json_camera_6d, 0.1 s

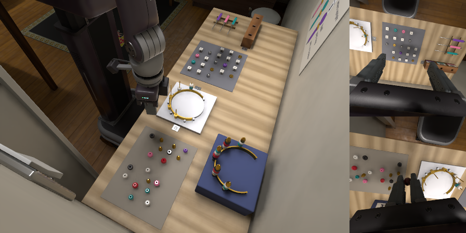R -64 -26 595, -3 53 85, 11 -84 53, 16. L 149 -411 668, -3 54 84, 45 -74 50, 94. Base. Camera 1398, 3 -54 -84
{"right": {"position": [-0.064, -0.026, 0.595], "rotation": [-0.994, -0.107, 0.037, 0.110, -0.841, 0.529], "gripper": 0.016}, "left": {"position": [0.149, -0.411, 0.668], "rotation": [-0.895, -0.388, 0.220, 0.445, -0.744, 0.497], "gripper": 0.094}, "base": [0.000, 0.000, 0.000]}

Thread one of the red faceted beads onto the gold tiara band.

{"right": {"position": [-0.083, 0.022, 0.608], "rotation": [-0.994, -0.108, 0.035, 0.109, -0.834, 0.541], "gripper": 0.007}, "left": {"position": [0.149, -0.410, 0.668], "rotation": [-0.895, -0.389, 0.219, 0.445, -0.745, 0.496], "gripper": 0.094}, "base": [0.000, 0.000, 0.000]}
